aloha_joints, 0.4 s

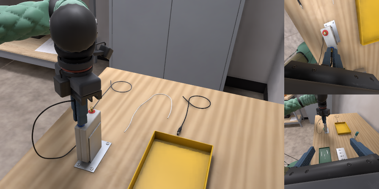R joints 65 53 -34 127 -73 65 -21, 618 -124 296, 19 87 -46, 97 -11 21, 110. L joints 88 60 -71 122 98 -105 117, 632 281 137, 0 0 -100, 81 -59 0, 8. Torso joints 463. Camera 877 -197 553, -18 81 -55, 97 26 6
[1.532, 1.041, -1.233, 2.127, 1.711, -1.839, 2.043, 0.07, 1.127, 0.924, -0.597, 2.211, -1.279, 1.126, -0.370, 1.00, 0.463]

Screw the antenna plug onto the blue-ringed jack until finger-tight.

[1.529, 1.041, -1.229, 2.125, 1.711, -1.841, 1.841, 0.00, 1.129, 0.923, -0.597, 2.210, -1.279, 1.127, -0.369, 1.00, 0.462]
